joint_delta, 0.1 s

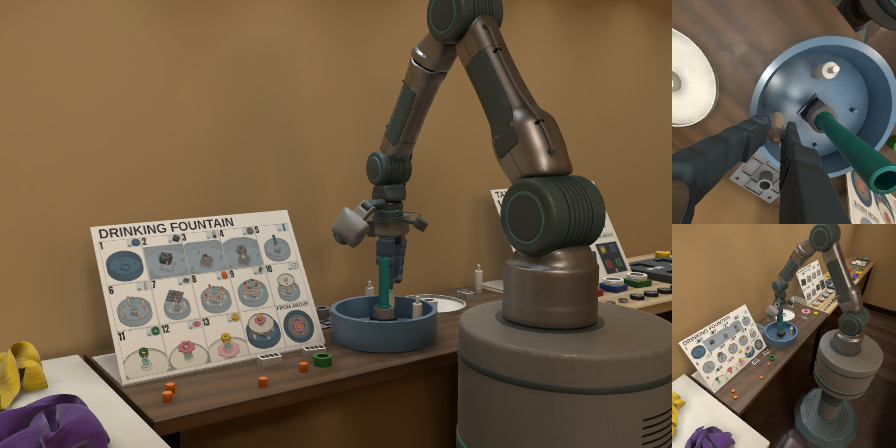R joints 12 28 119 2 34 -29, 484 -91 106, -1 2 -100, -27 96 2, 18. Torso joints 180. Base. Camera -619 1073 470, 73 -67 -14, -68 -74 -1

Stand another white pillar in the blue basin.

R498512501503484500482 B500500500
